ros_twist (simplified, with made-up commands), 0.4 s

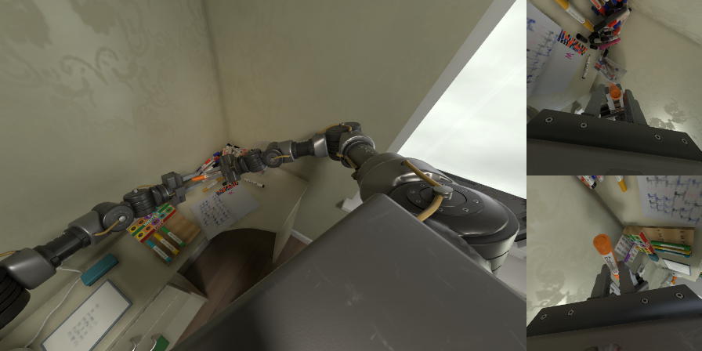R 634 -125 198, 51 76 -41, -76 17 -63, 15. L 636 -67 207, 30 -89 -34, 36 -23 90, 34. Base. Camera 114 -43 758, 54 -36 -76, -56 -83 0

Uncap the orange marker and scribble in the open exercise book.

right_twist: {linear: {x: 0.000, y: 0.000, z: 0.000}, angular: {x: 0.00, y: 0.00, z: 0.00}}
right_gripper: {position: 0.000}
left_twist: {linear: {x: 0.000, y: 0.000, z: 0.000}, angular: {x: 0.00, y: 0.00, z: 0.00}}
left_gripper: {position: 0.000}
cmd_vel: {linear: {x: 0.000, y: 0.000}, angular: {z: 0.000}}
